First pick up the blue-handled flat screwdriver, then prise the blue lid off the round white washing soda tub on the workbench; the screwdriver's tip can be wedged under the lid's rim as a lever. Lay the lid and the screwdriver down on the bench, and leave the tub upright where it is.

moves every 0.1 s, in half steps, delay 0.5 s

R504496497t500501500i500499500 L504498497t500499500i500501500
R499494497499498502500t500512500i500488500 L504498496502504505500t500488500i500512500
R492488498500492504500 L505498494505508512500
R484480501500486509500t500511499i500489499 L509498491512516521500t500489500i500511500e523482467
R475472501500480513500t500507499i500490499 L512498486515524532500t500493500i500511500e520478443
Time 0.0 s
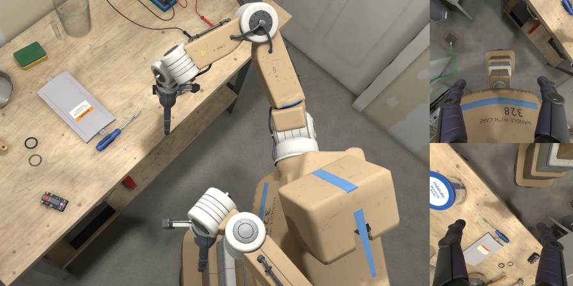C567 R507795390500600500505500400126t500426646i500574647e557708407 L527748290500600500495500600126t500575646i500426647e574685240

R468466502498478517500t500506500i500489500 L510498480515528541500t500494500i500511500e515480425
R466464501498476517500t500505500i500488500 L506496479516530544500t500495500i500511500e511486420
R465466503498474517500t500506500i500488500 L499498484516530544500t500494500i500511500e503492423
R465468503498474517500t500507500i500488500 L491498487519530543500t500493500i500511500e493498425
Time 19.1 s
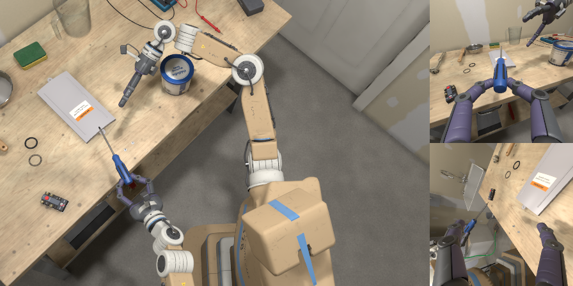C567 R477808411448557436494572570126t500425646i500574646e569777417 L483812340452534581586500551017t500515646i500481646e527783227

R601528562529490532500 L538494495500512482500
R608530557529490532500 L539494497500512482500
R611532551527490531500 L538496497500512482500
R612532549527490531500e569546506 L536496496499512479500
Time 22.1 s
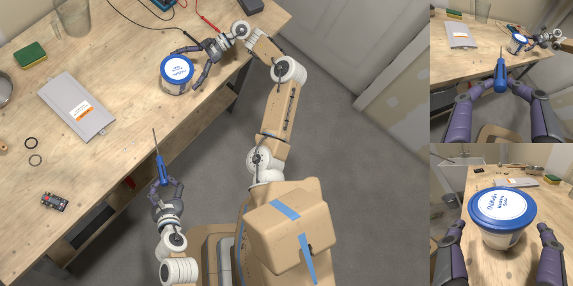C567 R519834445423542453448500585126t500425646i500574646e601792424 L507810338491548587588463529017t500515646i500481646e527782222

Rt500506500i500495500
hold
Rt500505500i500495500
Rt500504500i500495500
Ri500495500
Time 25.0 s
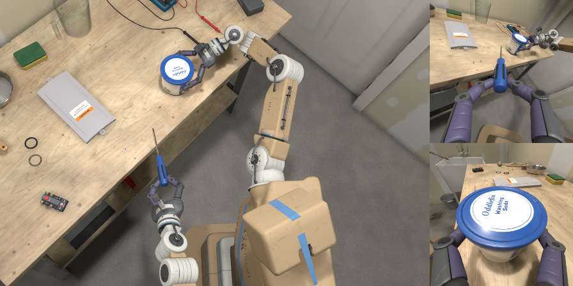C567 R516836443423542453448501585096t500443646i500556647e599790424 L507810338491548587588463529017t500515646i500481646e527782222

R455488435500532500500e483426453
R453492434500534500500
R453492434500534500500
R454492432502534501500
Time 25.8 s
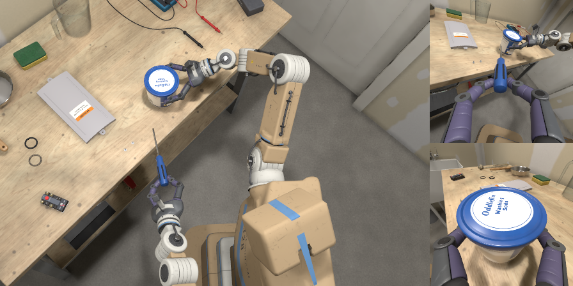C567 R501833426412543481479501598096t500443646i500556647e594765409 L507810338491548587588463529017t500515646i500481646e527782222

R470498453500522500500e464502500
R482506473499514502500e471512512
R496512487e484522523
R502508496e492520521
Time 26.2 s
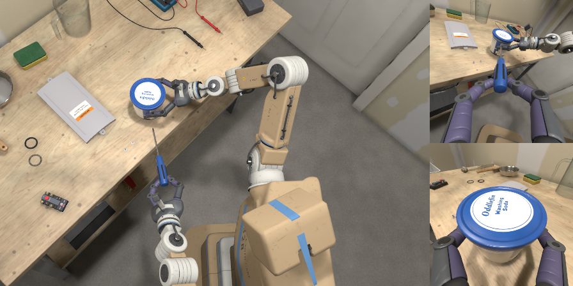C567 R489833411410543504505500600096t500443646i500556647e590759405 L507810338491548587588463529017t500515646i500481646e527782222

Re496510507
hold
hold
L500510518502498501500
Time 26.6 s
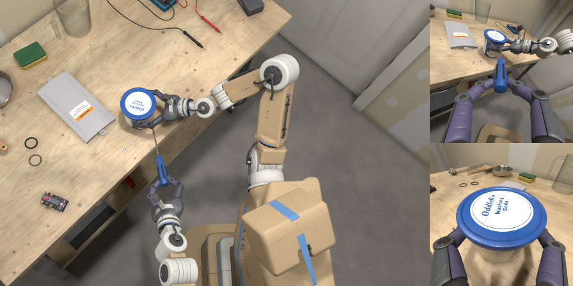C567 R486836407410543512514500599096t500443646i500556647e585761407 L507810338491548587588463529017t500515646i500481646e527782222

L500524536504496502500
L499532542504496502500
L499532538504496502500
L499530529
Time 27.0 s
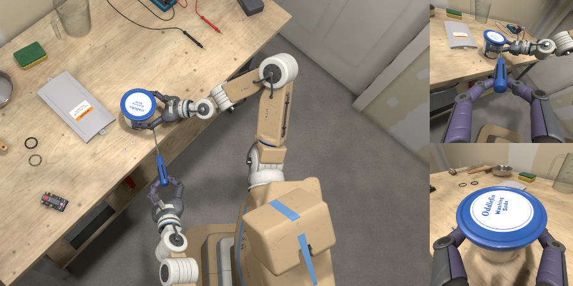C567 R486836407410542512513501599096t500443646i500556647e585762407 L507810338491548587588463529017t500515646i500481646e527782222

L499524515
L500514504
hold
hold
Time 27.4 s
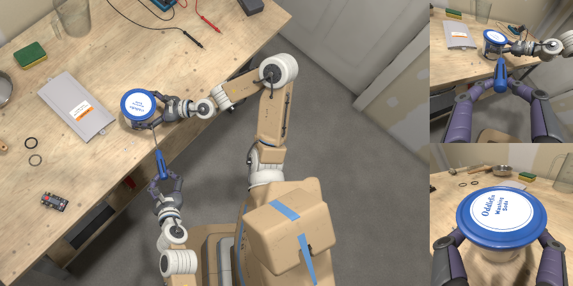C567 R486836407410542512513501599096t500443646i500556647e585762407 L506816346488546588588463531017t500515646i500481646e526786229

hold
L503498499
L502498501
L501498503
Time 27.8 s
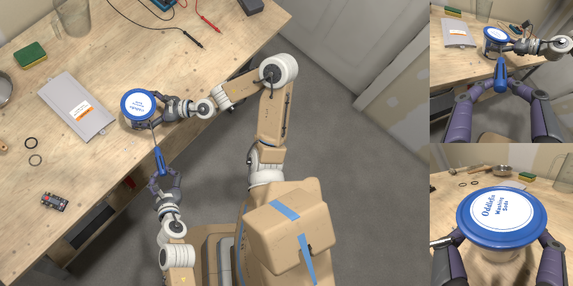C567 R486836407410542512513501599096t500443646i500556647e585762407 L506820349488546588588463531017t500515646i500481646e526789232

L500498504
L500498504
L503496504
L503498504
L502498505
L500498504
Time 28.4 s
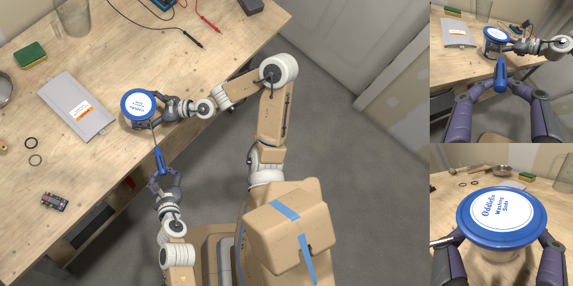C567 R486836407410542512513501599096t500443646i500556647e585762407 L506820350488546588588463531017t500515646i500481646e526789233

R503494499 L504496497
hold
L502496496
hold
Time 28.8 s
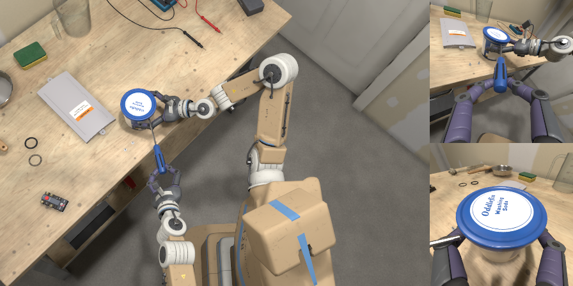C567 R486836407410542512513500599096t500443646i500556647e585762407 L506821351488546588588463531017t500515645i500481646e526789234

hold
hold
L502508496508500502500
L503520495513500505500
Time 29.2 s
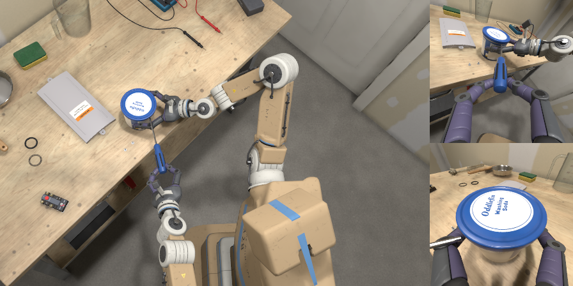C567 R486836407410542512513501599096t500443646i500556647e585762407 L506820351488546588588463531017t500515645i500481646e526789234

L505526494518500505500
L505526494520498505500
L504528496520498505500
L502528496520500505500
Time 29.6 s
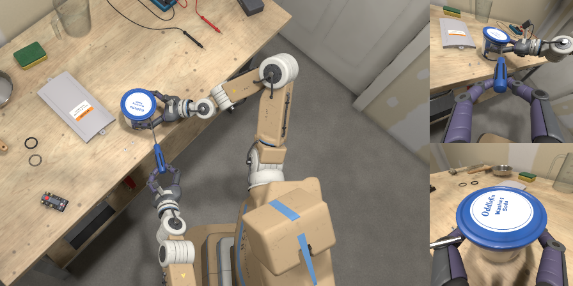C567 R486836407410542512513501599096t500443646i500556647e585762407 L505822351488543590588463530017t500515645i500481646e525790233

L504528497520500505500
L503528499520500505500
L502528501520500505500
L502528501520500505500
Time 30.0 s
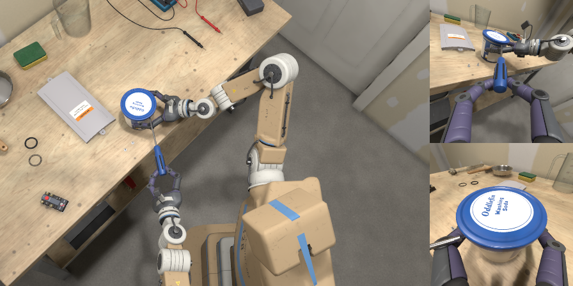C567 R486836407410542512513500599096t500443646i500556647e585762407 L506827351486532594589463526017t500515645i500481646e522800229

L501528503520500505500
L501524503518500505500e504548509
L502512501
L503500499504500500500
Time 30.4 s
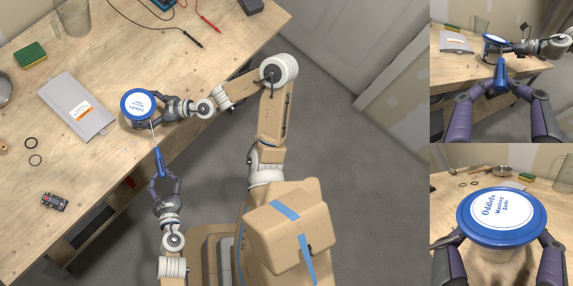C567 R486836407410542512513500599096t500443646i500555647e585762408 L506833351485518597590463521017t500515645i500481646e520813226

hold
hold
hold
L503482495492500498500
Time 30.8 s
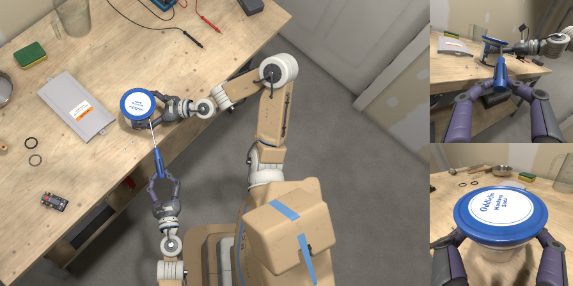C567 R486836407410542512513501599096t500443646i500555647e585762408 L505838352485507599591463517017t500515645i500481646e521822227

L504468493482500495500
L504456493476502495500
L504454496474502494500
L503452495472500493500
L504456491474500494500
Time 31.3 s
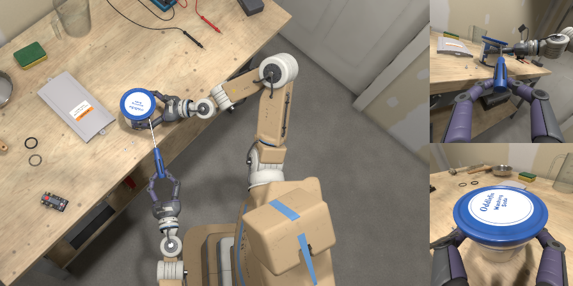C567 R486836407410542512513501599096t500443646i500555647e585762407 L505837352485508598591463517017t500515645i500481646e520821227

L507464481479500496500
L509476469487500498500
L513494457502500501500
L510508449515500505500
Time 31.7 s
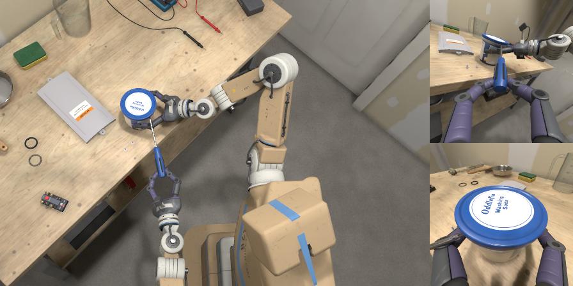C567 R486836407410542512513501599096t500443646i500555647e585762408 L506829351486526595590462523017t500515645i500481646e521804227

L490512448518494509500
L465508453512490511500
L431510472502484514500t500476488i500539477
L402516486492480516500
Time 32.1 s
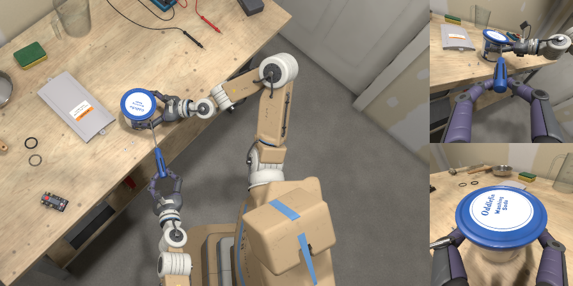C567 R486836407410542512513501599096t500443646i500555647e585762407 L507824345487535593589463527017t500515645i500481646e522796224

L388518495487476518500
L387518497487474518500
L386518496487474518500
R504492497 L388518495487474518500
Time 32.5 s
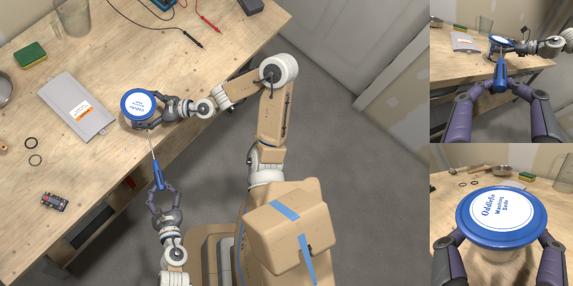C567 R486836407410542512513501599096t500443646i500555647e585762408 L502827337480526595590466528017t500515645i500481646e520803214

R506484501500498500500e514504503 L386518496486474520500
R512472508500494500500e537514507 L394518498488476519500
R525472526501486503500e569534523 L417522496490480515500
R541480543502478501500e580546527 L442528495493484510500
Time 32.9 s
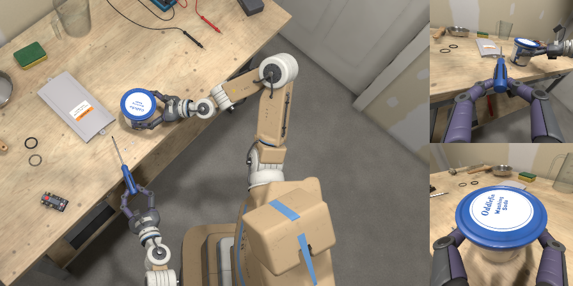C567 R486836407410542512513501599096t500443646i500555647e585762407 L478831336462530587587480545017t500515646i500481646e520802222

R551490555500470500500e571544520 L470534498496490507500
R553492560500468500500e550534512 L487540498
R552494562499468502500e526526511 L497540496e504522520
R554492563499466502500e510524516 L502534496
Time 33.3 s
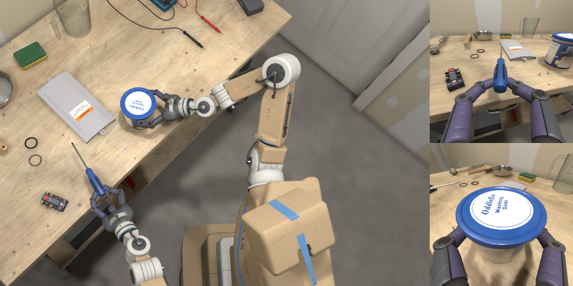C567 R487833408410543509510501599096t500443646i500555647e594764409 L455836336444532577580495560017t500515646i500481646e522805234

R554494563502466501500e503532521 L504518497
R552494562502468501500
R554494563502468501500
R552492562500468500500e478554538
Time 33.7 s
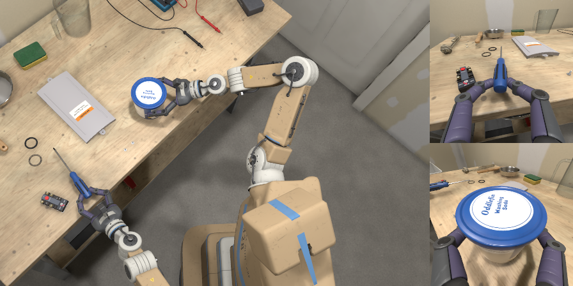C567 R497832419410543490489501599096t500443646i500555647e606771412 L448844336439532573576500564017t500515646i500481646e523810238

R545498554500472500500e469558538
R536504540500478500500e471560535
R521512522500486500500e478550525
R510514507e483530516
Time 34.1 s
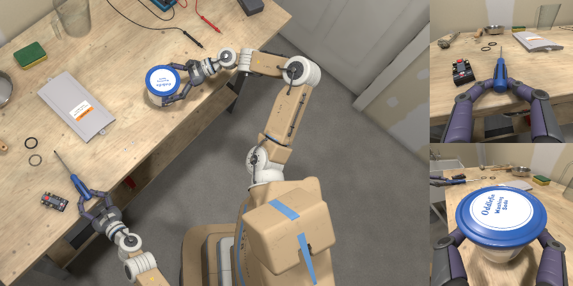C567 R509832434416542466463500593096t500443646i500555647e607779417 L448848336439531573576500565017t500515646i500481646e523812239

R503508499
hold
hold
hold
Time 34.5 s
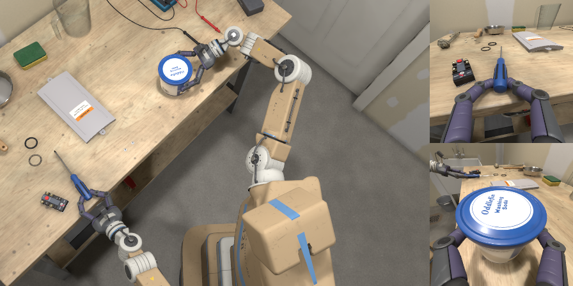C567 R516834442422542454449501586096t500443646i500555647e603789423 L448848336439531573576500565017t500515646i500481646e523812239

R501498498t500524500i500464498 Lt500482492i500531485
Rt500508501i500488501 Lt500494498i500511496
R502498496t500499500i500501500 Lt500501500i500499500
Rt500497500i500503500 Lt500503500i500497500
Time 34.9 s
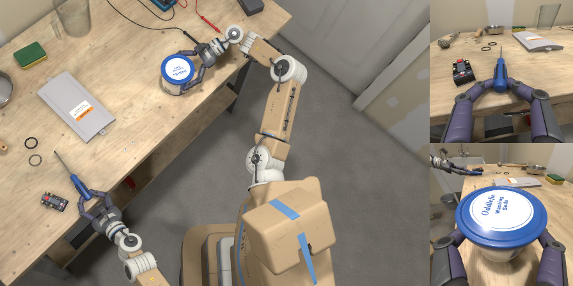C567 R517836443423542453448501585096t500443646i500555647e602790423 L448848335439531573576500565017t500515646i500481646e523812239

Rt500495500i500504500 Lt500504500i500495500
Rt500484499i500516500 Lt500512500i500490500
Rt500488500i500516500 Lt500510500i500492500
Rt500491500i500510500 Li500496500
Rt500498500i500502500
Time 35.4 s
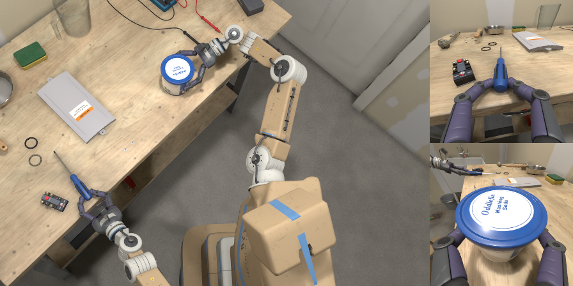C567 R516836443423542453448501585102t500440646i500559647e602791424 L448848335439531573576500565023t500518646i500479647e523812239

hold
hold
hold
L504494497
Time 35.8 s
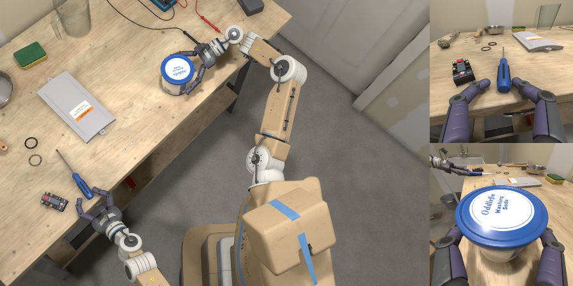C567 R516836443423542453448501585126t500426646i500574647e602791424 L448848335439531573576500565041t500529646i500471647e523812239

L505480494
L511462488
L517446479
L523436471
L531424464
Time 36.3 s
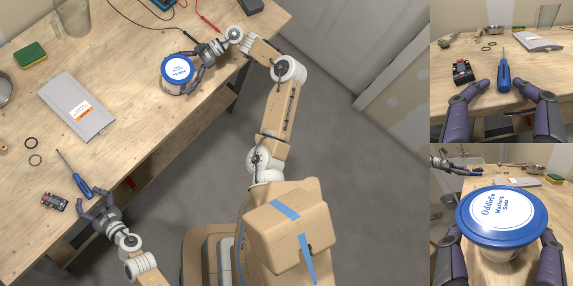C567 R516836443423542453448501585126t500426646i500574647e602791424 L448848335439531573576500564041t500529646i500471647e523812239

R503494499503500499500 L537414458
R503480499505500494500 L532424463
R505466498507500490500 L525444472
R505456498509500487500 L513470484
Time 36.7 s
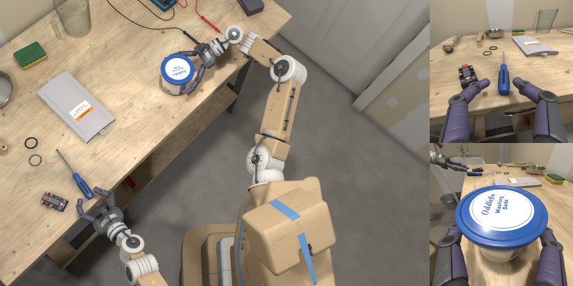C567 R516836443423542453448501585126t500426646i500574647e602791424 L451839332439531573576500565041t500529646i500471647e522804233

R505454498510500485500 L505486494
R505454498510500485500
R505458498509500487500
R505472498504500491500 L504498497
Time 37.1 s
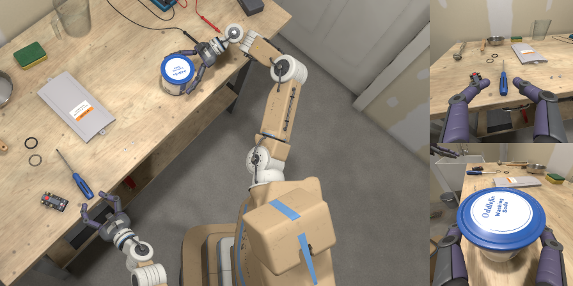C567 R517833443424546454448500585126t500426646i500574647e601787422 L457825325439531572576500565041t500529646i500471647e523792223

hold
hold
hold
hold
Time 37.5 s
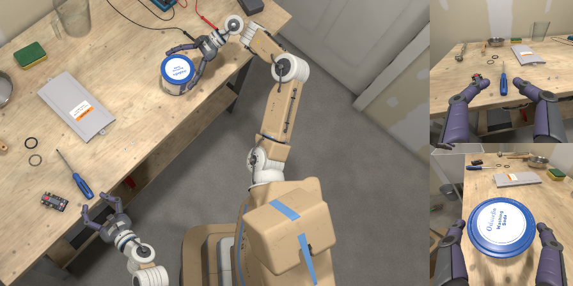C567 R518825443430557457448500585126t500426646i500574647e599778418 L457823325439531573576500565041t500529646i500471647e523791222

hold
Rt500505500i500495500
hold
Rt500505500
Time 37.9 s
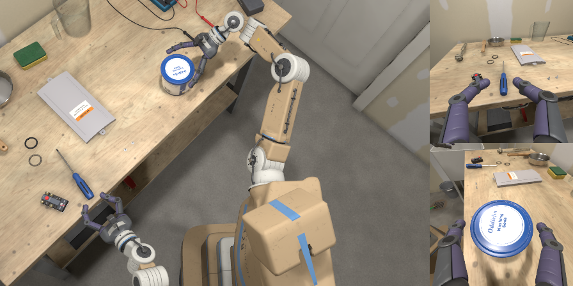C567 R518824443431558457448501585126t500426646i500574647e599777418 L457823325439531573576500565041t500529646i500471647e523791222

Rt500504500i500496500
Ri500496500
Rt500503500i500496500
Rt500503500i500501500
hold
Rt500503500
Rt500503500
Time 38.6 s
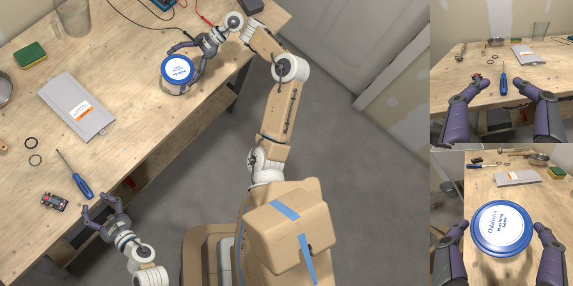C567 R518824443431558457448501585117t500433646i500566647e599777418 L457823325439531573576500565041t500529646i500471647e523791222

Rt500500499
Rt500502501i500493502
Rt500507502i500485503
Rt500511502i500481503
Rt500511502
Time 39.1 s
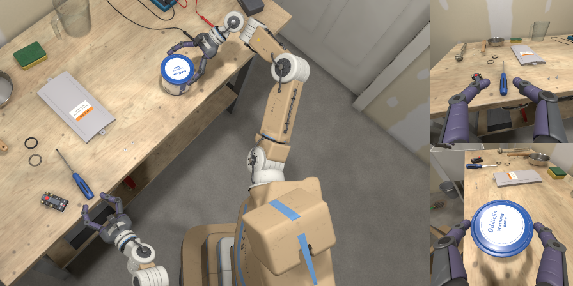C567 R518824443431558457448501585115t500437646i500568647e599777418 L457823325439531573576500565041t500529646i500471647e523791222

Rt500512502
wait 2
R502480496
R501464498
R487458507502504501500
R469468518501508498500
R444484532502512496500
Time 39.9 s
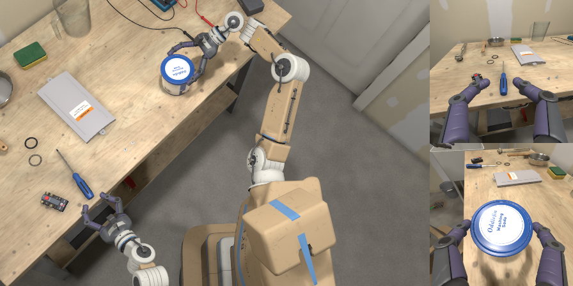C567 R518824443431558457448501585111t500437647i500565648e599777418 L457823325439531573576500564041t500529646i500471647e523791222

R427498544503516495500
R415504549503520495500
R412504550504522496500
R415510549504520496500
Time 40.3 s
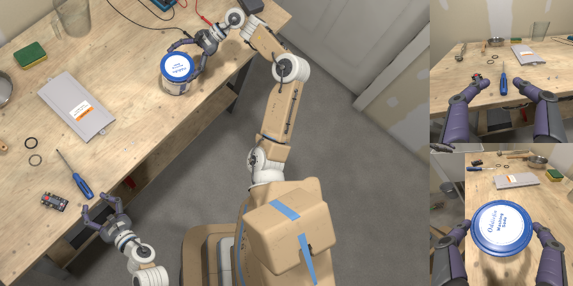C567 R516818445430559459450500586111t500437647i500565648e597777418 L457823324439531573576500565041t500529646i500471647e523791222

R421520545504520497500
R438546538503518499500
R455570527503512499500
R478586513503506499500
